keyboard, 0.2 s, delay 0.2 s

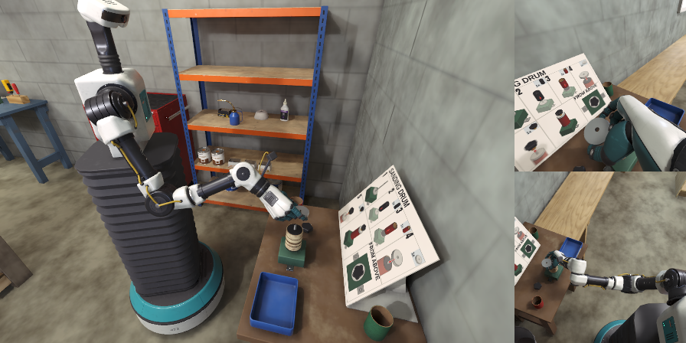R 137 534 591, 71 66 24, 33 0 -95, 32, tips 14 14 124, 15 79 125, 6 44 65, -10 40 58, -21 40 53. Base. Camera 717, 0 54 84, 100 1 0

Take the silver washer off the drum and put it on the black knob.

> d14 f37 w23 e4 x16 thumb 1 7 -3 index 1 -7 -3 little 0 1 -1
